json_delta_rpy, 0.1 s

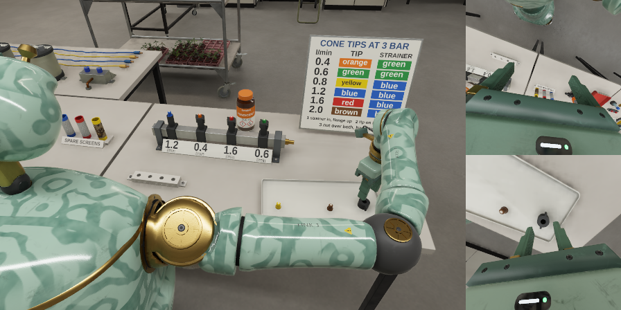R 354 -648 66, 1 1 -100, 60 -80 -1, 39. L 291 166 372, 1 0 -100, 0 100 0, 110. Base. Camera -195 -344 674, 75 6 -66, 5 -100 -4

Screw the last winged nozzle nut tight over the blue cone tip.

{"right": {"position": {"x": -0.4, "y": 0.2, "z": -0.1}}}
